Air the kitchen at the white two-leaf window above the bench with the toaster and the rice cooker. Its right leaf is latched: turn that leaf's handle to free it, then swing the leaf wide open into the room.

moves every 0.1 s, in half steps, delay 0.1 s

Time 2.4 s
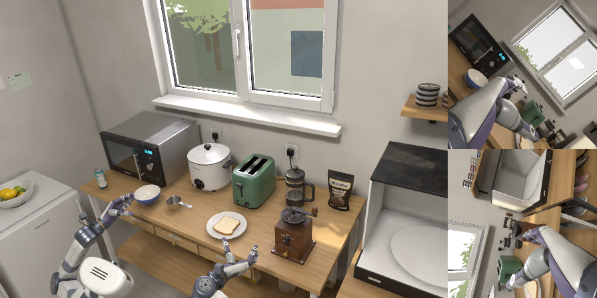C529 R492723478510484598592539497096t515488623i521606624m504606625r487607622l472604602e516753381 L374724552598491519520515403096t515512623i521394624m504394625r487393622l472396602e285801519

hold
R500498500 L500498500
R500494500e500494500 L500494500e500494500
R500486500e500486500 L500486500e500486500
R500480500e500478500 L500480500e500480500
R500474500e500474500 L500474500e500474500
R500468500e500466500 L500468500e500468500
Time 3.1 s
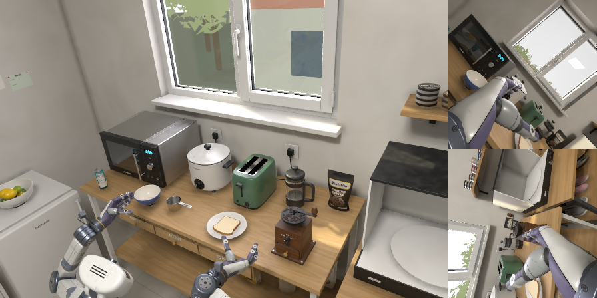C529 R492721478510484598592539497096t515488623i521606624m504606625r487607622l472604602e516750381 L374721552598491519520515403096t515512623i521394624m504394625r487393622l472396602e285798519

R500460500e500460500 L500460500e500460500
R500456500e500458500 L500456498e500454500
R500450500e500456502 L500450500e496448501
R500450500e500456502 L500450500e496446501
R500456500e500458502 L500456500e500454500
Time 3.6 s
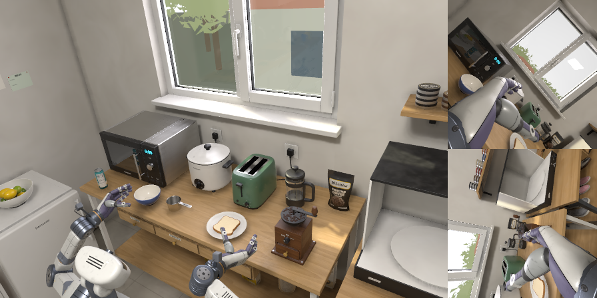C529 R492710478510484598592539497096t515488623i521606624m504606625r487607622l472604602e516740381 L374710552598491519520515403096t515512623i521394624m504394625r487393622l472396602e285787519

R500458500e500458500 L500458500e500458500
R500458500e500458500 L500458500e500458500
R500458500e500458500 L500458500e500458500
R500458500e500458500 L500458500e500460500
R500458500e500456500 L500456500e500458500
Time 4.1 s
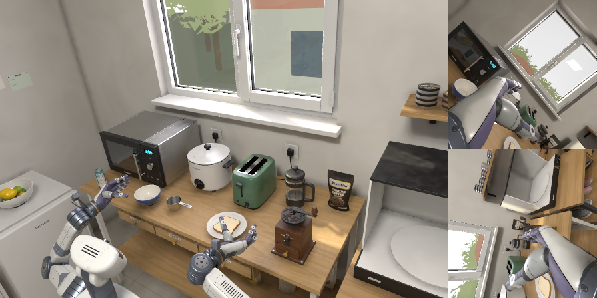C529 R492698478510484598592539497096t515488623i521606624m504606625r487607622l472604602e516729381 L374699552598491519520515403096t515512623i521394624m504394625r487393622l472396602e285775519

R500456500e500456500 L500456500e500456500
R500458500e500456500 L500458500e502458500
R500456500e500456500 L500458500e502458500
R500456500e500456500 L500454500e500456500
R500452500e500454500 L500452500e500452500
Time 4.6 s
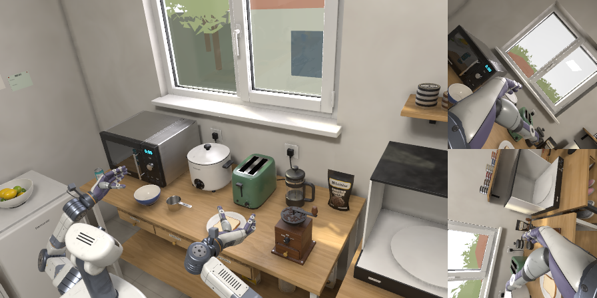C529 R492687478510484598592539497096t515488623i521606624m504606625r487607622l472604602e516717381 L374687552598491519520515403096t515512623i521394624m504394625r487393622l472396602e285764519

R500456500e500454498 L500456500e500456500
R500454500e500454500 L500456500e500456500
R500456500e500456500 L500456500e500458500
R500454500e500454500 L500454500e500454500
R500458500e500456498 L500456500e500458500
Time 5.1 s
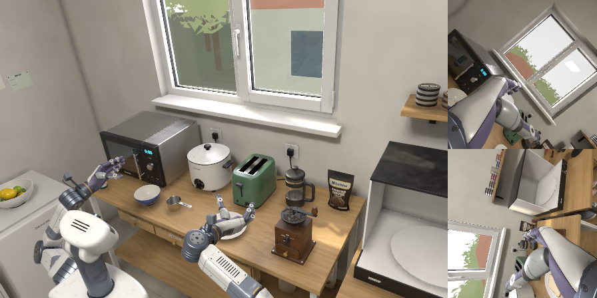C529 R492674478510484598592539497096t515488623i521606624m504606625r487607622l472604602e516705381 L374675552598491519520515403096t515512623i521394624m504394625r487393622l472396602e285752519

R500456500e500456500 L500454500e500454500
R500456500e500456500 L500456500e502458500
R500456500e500456500 L500456500e502458500
R500454500e500454500 L500454500e500454500
R500454500e500454500 L500454500e500454500
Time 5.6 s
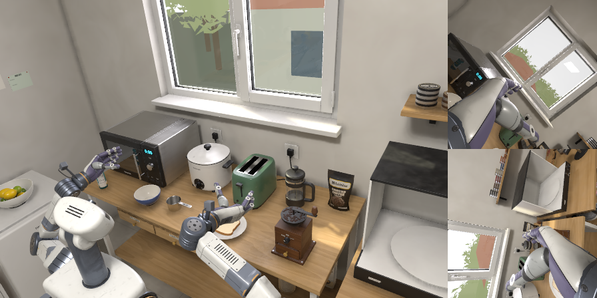C529 R492663478510484598592539497096t515488623i521606624m504606625r487607622l472604602e516693381 L374663552598491519520515403096t515512623i521394624m504394625r487393622l472396602e285740519

R500454500e500454500 L500454500e500454500
R500454500e500454500 L500456500e500456500
R500456500e500456500 L500456500e500456500
R500454500e500454500 L500454500e500454500
R500454500e500454500 L500452500e500452500
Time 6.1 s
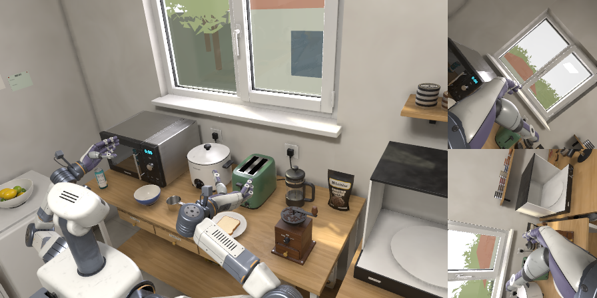C529 R492650478510484598592539497096t515488623i521606624m504606625r487607622l472604602e516681381 L374651552598491519520515403096t515512623i521394624m504394625r487393622l472396602e285728519

R500452500e500454500 L500454500e500454500
R500454500e500456500 L500456500e500456500
R500458500e500458500 L500458500e500458500
R500462500e500460500 L500460500e500460500
R500460500e500460500 L500460500e500462500
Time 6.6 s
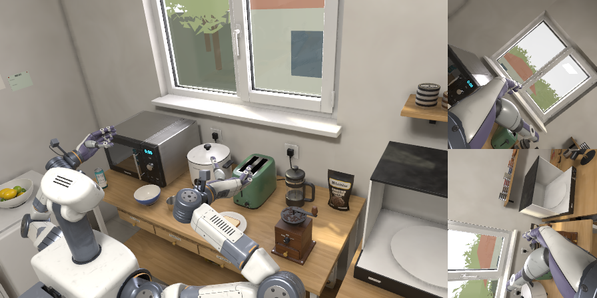C529 R492638478510484598592539497096t515488623i521606624m504606625r487607622l472604602e516669381 L374639552598491519520515403096t515512623i521394624m504394625r487393622l472396602e285716519

R500458500e500458500 L500458500e500460500
R500458500e500458500 L500458500e502460500
R500462500e500458498 L500462500e504464499
R500470500e499462496 L500470500e506474499
R500476500e499470496 L500476500e504478499
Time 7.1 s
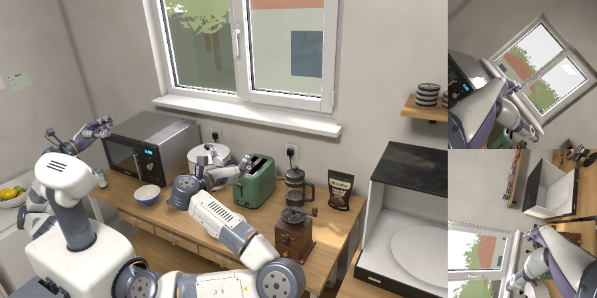C529 R492628478510484598592539497096t515488623i521606624m504606625r487607622l472604602e516658381 L374628552598491519520515403096t515512623i521394624m504394625r487393622l472396602e285705519

R500480500e500480498 L500480500e500482500
R500488500e500488500 L500488500e500486500
R500494500
hold
hold
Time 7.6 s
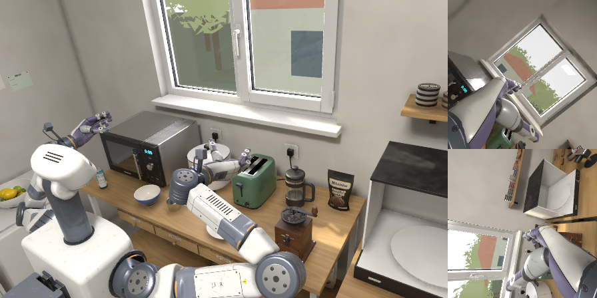C529 R492624478510484598592539497096t515488623i521606624m504606625r487607622l472604602e516653381 L374624552598491519520515403096t515512623i521394624m504394625r487393622l472396602e286702519

hold
R500498500 L500498500
R500490500e500490502 L500490500e500488500
R500474500e500476500 L500476500e500474500
R500460500e500462502 L500460500e498458500
R500448498e501454504 L500448500e496444501
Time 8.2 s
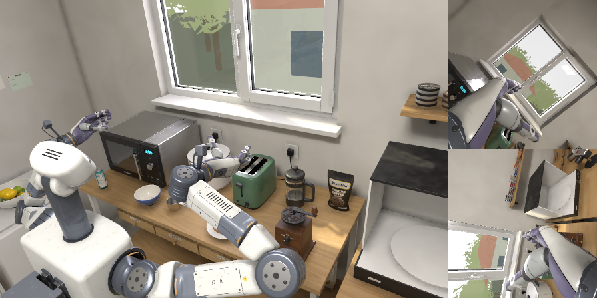C529 R492620478510484598592539497096t515488623i521606624m504606625r487607622l472604602e516651381 L374621552598491519520515403096t515512623i521394624m504394625r487393622l472396602e285699519

R500446500e500452502 L500446498e496442501
R500456500e500456500 L500454498e498454500
R500456500e500456500 L500456500e500456500
R500456500e500456500 L500456502e500456500
R500456500e500456500 L500458502e500458500
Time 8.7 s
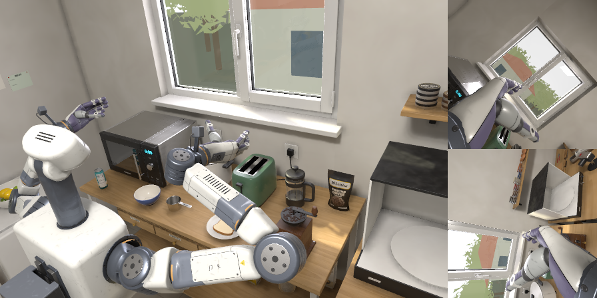C529 R492607478510484598592539497096t515488623i521606624m504606625r487607622l472604602e516639381 L374608552598491519520515403096t515512623i521394624m504394625r487393622l472396602e285686519

R500464500e500460498 L500464500e504466499
R500476500e501468496 L500476500e508482499
L500490500
hold
L500500500
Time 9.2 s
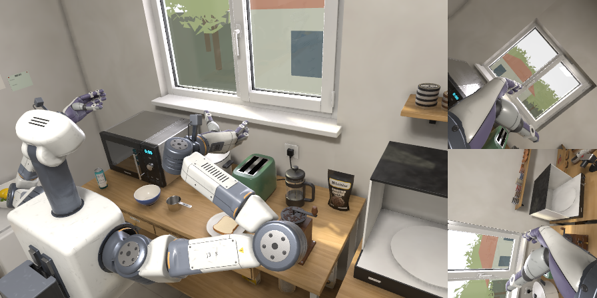C529 R492601478510484598592539497096t515488623i521606624m504606625r487607622l472604602e516630381 L374602552598491519520515403096t515512623i521394624m504394625r487393622l472396602e286679519

hold
hold
B501500499
B503500493
R500500500 B508500483
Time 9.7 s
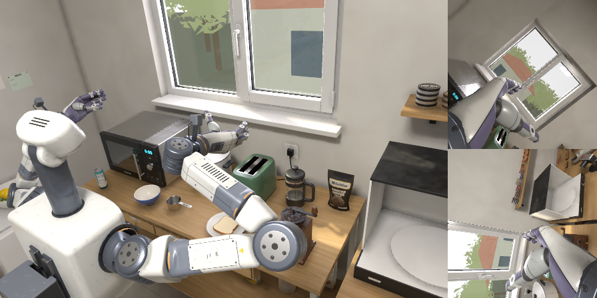C529 R492601478511484598592539496096t515488623i521606624m504606625r487607622l472604602e516630381 L374601552598491519520515403096t515512623i521394624m504394625r487393622l472396602e286679519

B513500472
B518500462
B522501453
B526503445
B531504437
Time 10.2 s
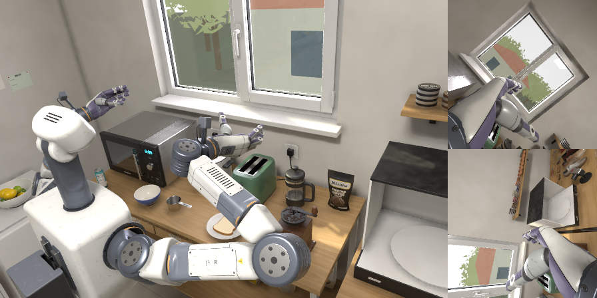C529 R504601470523484596591539484096t515488623i521606624m504606625r487607622l472604602e515630372 L397601559599491506507515401096t515512623i521394624m504394625r487393622l472396602e302679535

B534505432
B536507427
B538510423
B538513421
B538515420
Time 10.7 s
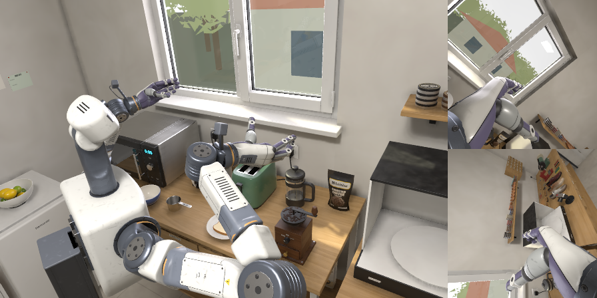C529 R523601452548484586583539461096t515488623i521606624m504606625r487607622l472604602e508630355 L445601567597491479480515403096t515512623i521394624m504394625r487393622l472396602e345679568

B538517419
B536519420
B533521423
B529521428
B526520433
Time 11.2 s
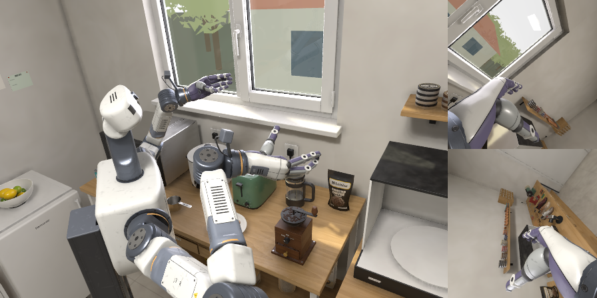C529 R534601432571484568568539438096t515488623i521606624m504606625r487607622l472604602e491630343 L492601565587491451453515413096t515512623i521394624m504394625r487393622l472396602e398679595

B522519440
B518518448
B514516455
B507508465
B502501475
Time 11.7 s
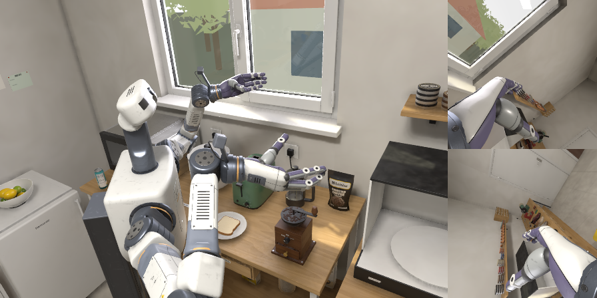C529 R534601419584484553554539426096t515488623i521606624m504606625r487607622l472604602e474630340 L520601558575491435436515424096t515512623i521394624m504394625r487393622l472396602e436679606

B499499486
hold
hold
hold
hold
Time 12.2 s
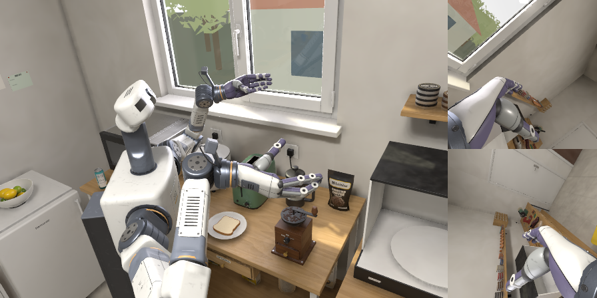C529 R531601413585484550552539424096t515488623i521606624m504606625r487607622l472604602e468630337 L522601552573491432434515427096t515512623i521394624m504394625r487393622l472396602e444679605

hold
hold
hold
hold
hold
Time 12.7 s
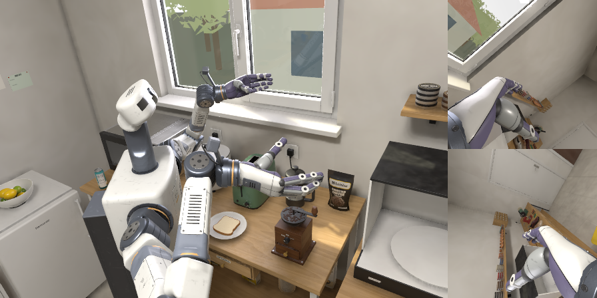C529 R532601414585484550552539424096t515488623i521606624m504606625r487607622l472604602e468630338 L522601553573491432434515427096t515512623i521394624m504394625r487393622l472396602e443679605

hold
L497498517504496501500t500498501i500502501m500502500r500502500l500502501
L491494532508490501500t500489501i500512501m500512500r500512500l500509505
L480490550512484500500r500512500
L473488568516480501500t500487500i500512500m500512500r500512500
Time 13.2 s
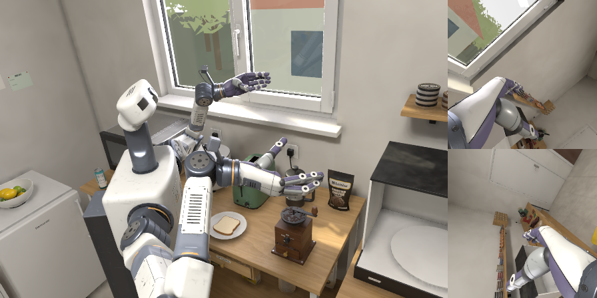C529 R532601415585484550552539424096t515488623i521606624m504606625r487607622l472604602e468630337 L521601558576494435437518424089t515506624i521402626m504401625r487400622l472400605e443679605

L469488582518476501500t500489500i500510500m500511500r500511500l501510503
L467488593518474499500t500491501i500504501m500503500r500507500l501506502
L466490597518474497500t500495500i500504500m500504500
L464492597516474497500t500490500i500503500r500502500l499500500
L464494595514474498500t501479497i500511499m500506499
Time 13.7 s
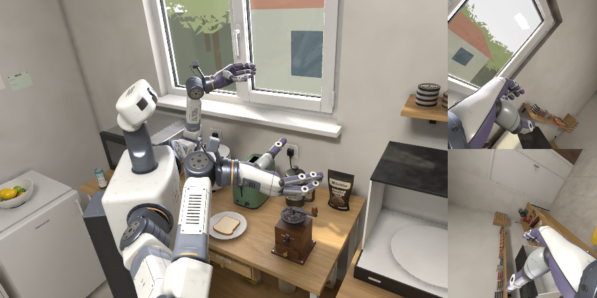C529 R532601415585484550552539424096t515488623i521606624m504606625r487607622l472604602e468630337 L513598581588502453455531416065t515492625i521413626m504411625r488412622l473414610e442684603

L464494595513476496500t500498500i500501500m500502500l499498499e492520491
L464496595511476494500t500507500m500501500l499497499
L462498596509476494500t499513501
L464498595507478495500
L466500595507478493500
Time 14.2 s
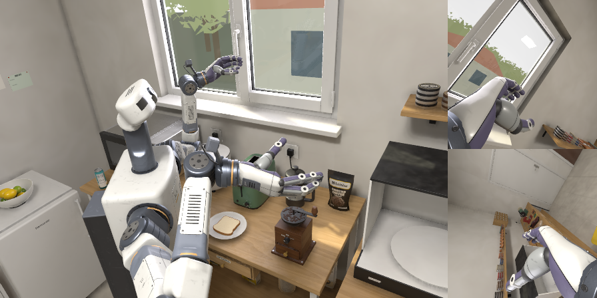C529 R532601414585484550552539424096t515488623i521606624m504606625r487607622l472604602e468630337 L503597608596502474475541412060t515490624i521415626m504414625r488414622l473415610e441689601

L466500595505478491500
L466502595505478491500
L465502593503478491500
L466502595501478492500e496504499
L467502595496480490500e496502501
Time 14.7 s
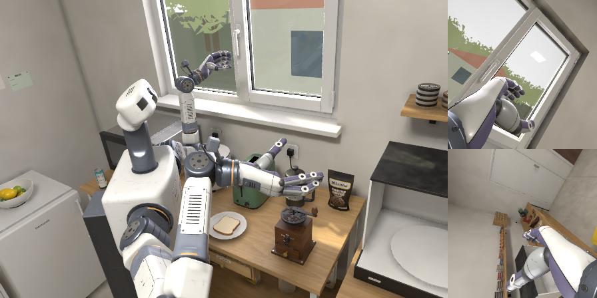C529 R532601414585484550552539424096t515488623i521606624m504606625r487607622l472604602e468630337 L494597634600496493496546411062t515491624i521415626m504414625r488414622l473415610e442693599

L468504599496478489500e500502500
L472504596494478489500
L474506598490476490500
L478504597488476488500
L482506598484474489500
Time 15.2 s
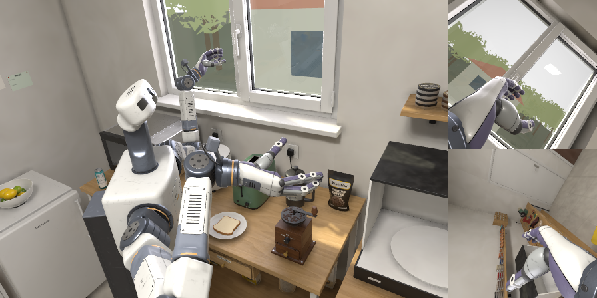C529 R532601415585484550552539424096t515488623i521606624m504606625r487607622l472604602e468630337 L487598661598487513517540410062t515491624i521415626m504414625r488414622l473415610e442692600

L488504593480474487500
L494504584478476488500
L502502571476478490500
L509502555476480492500
L511500539481482493500
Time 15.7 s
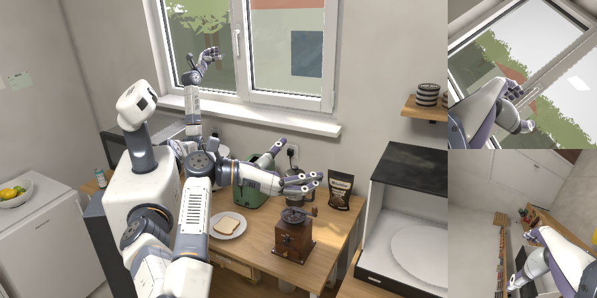C529 R532601415585484550552539424096t515488623i521606624m504606625r487607622l472604602e468630337 L485599684592482536539520410062t515491624i521415626m504414625r488414622l473415610e446686602

L511498527483486495500
L509498519487492498500e499482506
L506500513490494500500e495488505
hold
hold
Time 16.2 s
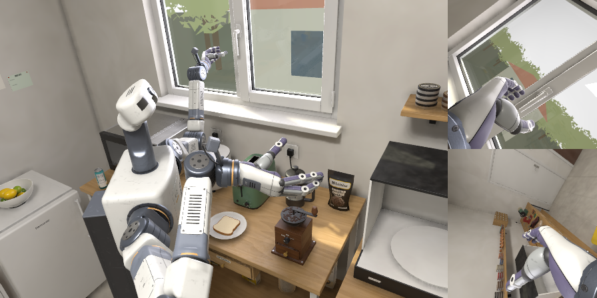C529 R532601414585484550552539424096t515488623i521606624m504606625r487607622l472604602e468630337 L487599690587485546548508413062t515491624i521415626m504414625r488414622l473415610e447680604

hold
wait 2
L511500514
L521500531
L532500547
L540500554500500498500
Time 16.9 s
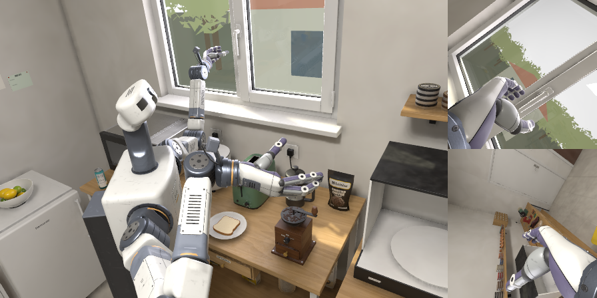C529 R532601414585484550552539424096t515488623i521606624m504606625r487607622l472604602e468630337 L489599693587485546548508413062t515491624i521415626m504414625r488414622l473415610e447678605

L544500555
L544500553
L541500548
L540500544
L536500534
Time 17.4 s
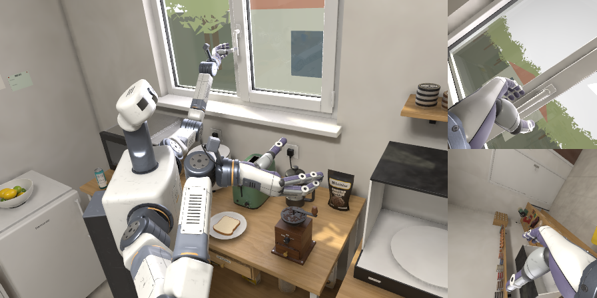C529 R532601415585484550552539424096t515488623i521606624m504606625r487607622l472604602e468630337 L500599707587485546548508412062t515491624i521415626m504414625r488414622l473415610e445666608

L533502529
L534502521e520466499
L538502510e530478495
L536500498
L529500491
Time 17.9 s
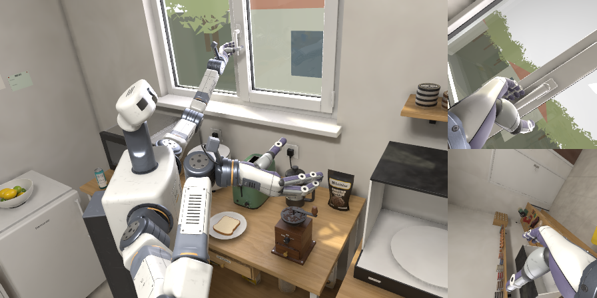C529 R532601415585484550552539424096t515488623i521606624m504606625r487607622l472604602e468630337 L510599714587484546548508413062t515491624i521415626m504414625r488414622l473415610e448655609

L517500491
hold
Ll500497499
hold
hold
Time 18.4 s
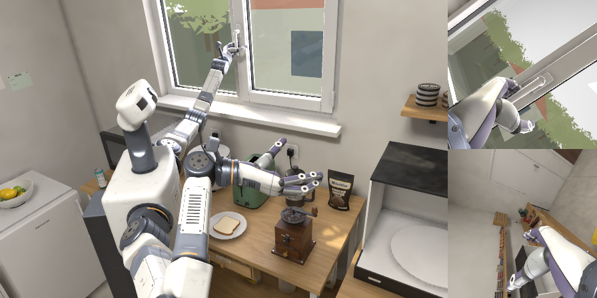C529 R532601415585484550552539424096t515488623i521606624m504606625r487607622l472604602e468630337 L514599712587484546548508413062t515492624i521415626m504414625r488414622l473414610e451655608

Ll499496499
Ll499496498
L502498498l499496498
Ll499497499
L502500500l499499499
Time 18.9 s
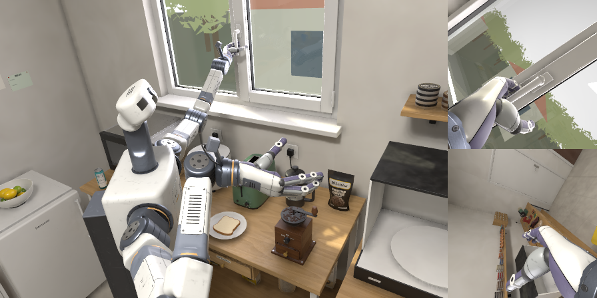C529 R532601414585484550552539424096t515488623i521606624m504606625r487607622l472604602e468630337 L514599712587484546548508413062t515492624i521415626m504414625r488414622l473412609e452655608

hold
Ll499497499
L502500498l500498499
L509498492493500495500
L516494487488502488500l499499499
L527488479482504479500l499499499
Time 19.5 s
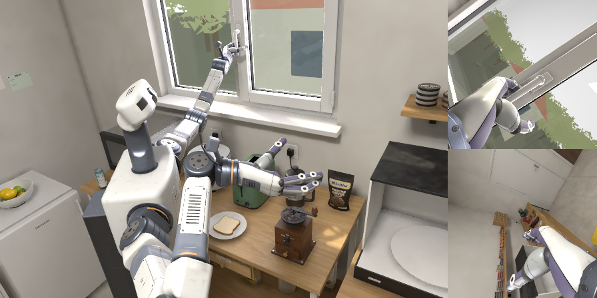C529 R532601415585484550552539424096t515488623i521606624m504606625r487607622l472604602e468630337 L514599712587484547548506413062t515492624i521415626m504414625r488414622l473411609e452655608

L538484471479506473500l498500499
L547480466477508470500l498502500
L554476460474508468500l497506501
L556472458474508468500l497507502
L554468460476508468500l496508502
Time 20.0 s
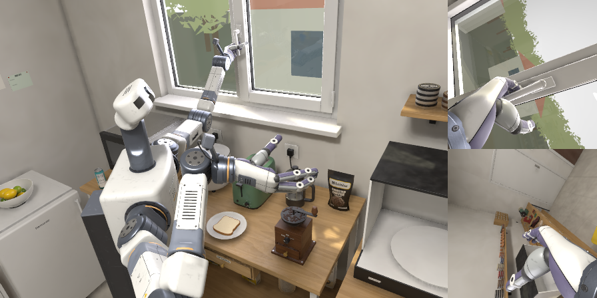C529 R530600417585484550552539424096t515488623i521606624m504606625r487607622l472604602e468630338 L516596710584475547543480412062t515492624i521415626m504414625r488414622l473402605e460655605

L545464464476508466500l497509503
L535464468476508464500l497510503
L531462470477508463500l498510503
L529460469477508463500l498510503
L529458469477508463500l499510503
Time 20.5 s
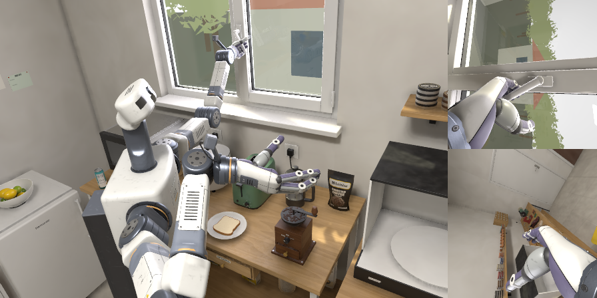C529 R531600417585484550552539424096t515488623i521606624m504606625r487607622l472604602e468630337 L520591707579464549529453417062t515492624i521415626m504414625r488414622l469402606e468650602

L527454469479508463500l500510503
L521454468479508463500l500511503
L515452471479508461500l500511503
L510452474479508461500l500511503
L507450472479508461500l500511503
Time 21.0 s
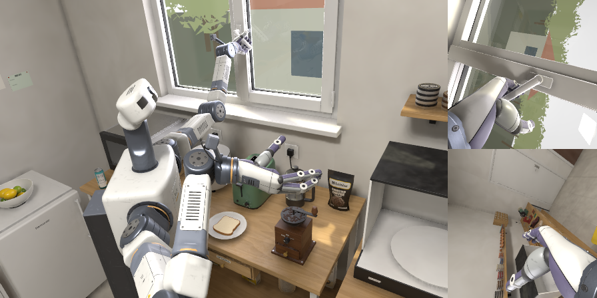C529 R532600417585485550552539424096t515488623i521606624m504606625r487607622l472604602e468630337 L522585706571453552509433427062t515492624i521415626m504414625r488414622l469403606e473643599

L504448473481506461500l501511503
L500448474481506459500l501511503
L494448475481506459500l501512503
L488448476481506461500l501511503e497466494
L484448476483506462500l500511502
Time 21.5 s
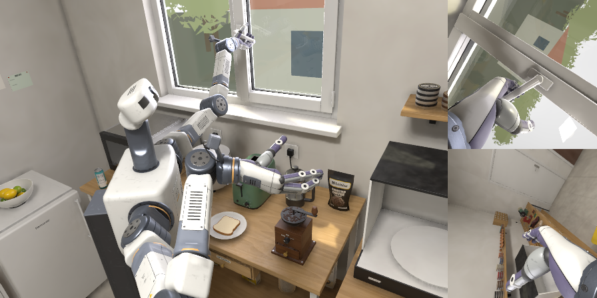C529 R532601417585485550551539424096t515488623i521606624m504606625r487607622l472604602e468630337 L522579705559443557484422439062t515492624i521415626m504414625r488414622l470404607e475636597

L482454479484504468500
L485462482487504474500l500511502
L487468486490504479500l500514503
Ll501517504
L492478487496500490500l501518505
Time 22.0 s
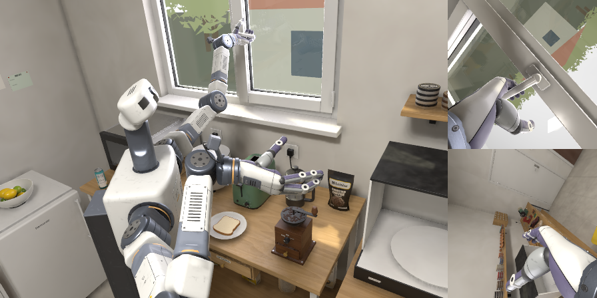C529 R532601416585485550551539424096t515488623i521606624m504606625r487607622l472604602e468630337 L520574704549438562466421449062t515492624i521414626m504414625r488414622l470402604e474632596

L493480485l500518505
L491480485i500501499l500518505
Ll500519505
Ll500519505
Li500499500l500519505
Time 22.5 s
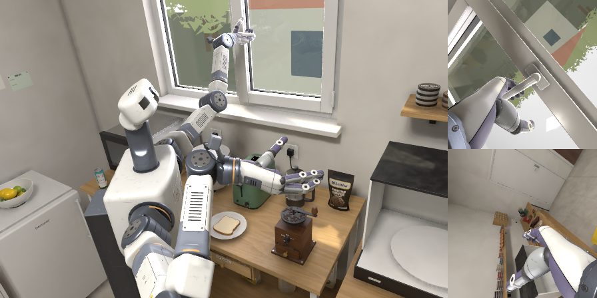C529 R533601416585485550551539424096t515488623i521606624m504606625r487607622l472604602e468630337 L520573704548438562465422449062t515492624i521415625m504414625r488414622l469407606e474632596

Ll501519505
Ll501519504
Ll502517504
Ll503518503
Ll503518503
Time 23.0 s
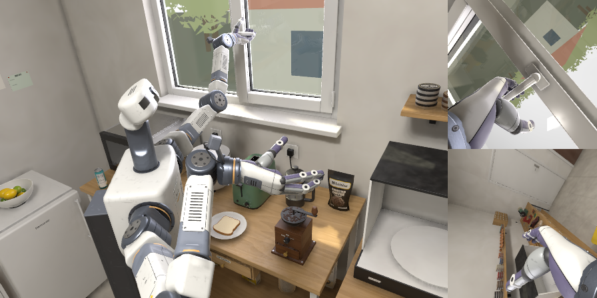C529 R533601416585485550551539424096t515488623i521606624m504606625r487607622l472604602e468630337 L520573704548438562465422449062t515492624i521415625m504414625r488414622l467413609e474632596

hold
Ll504517502
Ll504515502
L492482487499500492500t500490500i500512500m500511500r500511500l506502500
L489484484502500489500t500488500i500513500m500512500r500512500l505497499
